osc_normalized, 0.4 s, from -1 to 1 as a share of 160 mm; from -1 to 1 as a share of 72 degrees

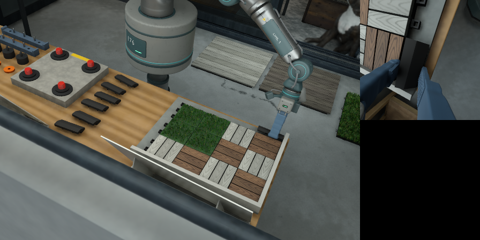R 106 766 27, 31 10 -95, -90 -29 -32, 42. Base. Camera 1064 1111 919, -55 -48 -68, -71 70 8

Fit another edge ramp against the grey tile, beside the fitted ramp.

[0.004, 0.000, -0.002, 0.000, 0.000, 0.000, -0.17, 0.000, 0.000, 0.000]
